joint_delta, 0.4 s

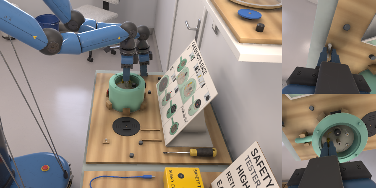R joints -37 41 54 -1 -95 27, 549 133 127, 1 -2 -100, 18 -98 2, 6. L joints 13 28 59 -1 -82 4, 608 340 35, 10 3 -99, 29 -96 0, 16. Torso joints 826. Base. Camera 710 -992 870, -6 81 -59, 99 13 7

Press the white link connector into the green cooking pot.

R500501502500496500515 L500500500500499500484 B500500500
